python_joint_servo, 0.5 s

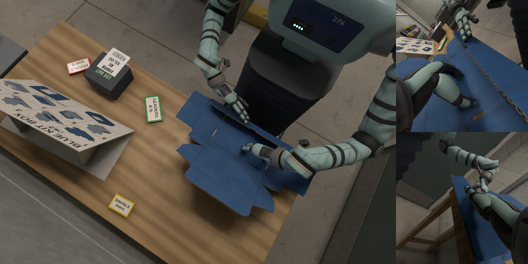R joints -7 24 -14 129 81 -73 -25, 312 -96 855, 17 37 -91, 37 84 41, 26, tips 47 87 63, 22 120 81, 8 131 83. L joints 33 23 -27 104 92 -103 -6, 417 54 875, 1 -1 -100, -8 100 -1, 58, tips 13 -4 105, 17 -74 105, 4 -74 105. Torso joints 272. Base. Camera 699 -34 1732, -27 -13 -95, -54 84 4
right.servo_j([-0.122, 0.413, -0.252, 2.245, 1.418, -1.272, -0.432])
right.gripper.move(0.026)
right.move_thumb(0.047, 0.087, 0.063)
right.move_index(0.022, 0.120, 0.081)
right.move_middle(0.008, 0.131, 0.083)
left.servo_j([0.581, 0.407, -0.469, 1.820, 1.609, -1.789, -0.102])
left.gripper.move(0.058)
left.move_thumb(0.013, -0.004, 0.105)
left.move_index(0.017, -0.074, 0.105)
left.move_middle(0.004, -0.074, 0.105)
torso.move(0.272)
base.move(0.000, 0.000, 0.000)

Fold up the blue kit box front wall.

right.servo_j([-0.099, 0.399, -0.251, 2.188, 1.416, -1.257, -0.458])
right.move_middle(-0.002, 0.132, 0.081)
left.servo_j([0.573, 0.401, -0.475, 1.799, 1.595, -1.785, -0.115])
left.gripper.move(0.060)
left.move_thumb(0.014, -0.004, 0.105)
left.move_middle(0.004, -0.079, 0.106)
